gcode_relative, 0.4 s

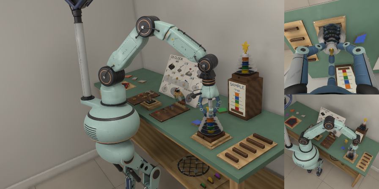R 108 -555 143, -1 0 -100, 82 58 -1, 36, tips 0 -27 146, 22 13 147, -22 13 146. Base. Camera -850 -1127 742, 62 68 -39, 68 -71 -15

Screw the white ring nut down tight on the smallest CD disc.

G91 G1 X0.0 Y0.0 Z0.0 A0.5 B-0.2 C38.8 S27.7
M100 (thumb) 0.0 4.1 0.0
M100 (index) -4.1 -3.0 0.1
M100 (middle) 3.8 -1.9 0.1
